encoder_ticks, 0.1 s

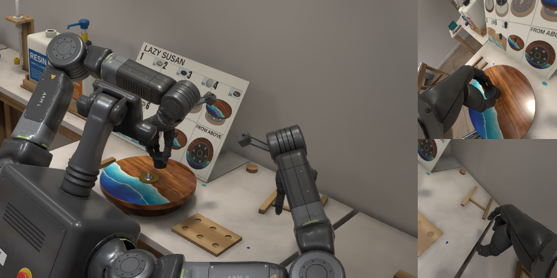R joints 132 55 -75 109 87 -84 37, 572 -208 129, 0 1 -100, 95 32 1, 47, tips 15 4 123, 15 89 124, 6 43 74, -10 40 66, -22 39 60. L joints 163 20 -111 104 117 -113 153, 482 139 125, 1 -1 -100, -10 -99 1, 30, tips 15 -23 124, 24 -69 125, 7 -67 125, -9 -41 57, -21 -41 52. Torso joints 49. Camera -443 -940 890, 64 63 -45, 72 -69 7
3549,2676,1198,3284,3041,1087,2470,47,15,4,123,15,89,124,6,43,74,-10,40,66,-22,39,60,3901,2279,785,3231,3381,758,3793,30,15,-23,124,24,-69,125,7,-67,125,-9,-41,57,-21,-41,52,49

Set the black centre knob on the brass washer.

3550,2675,1199,3282,3041,1086,2469,47,14,4,123,15,90,124,6,43,74,-10,41,66,-21,39,60,3910,2296,767,3264,3429,759,3875,15,16,-44,119,23,-59,123,6,-56,121,-10,-42,56,-21,-42,51,48
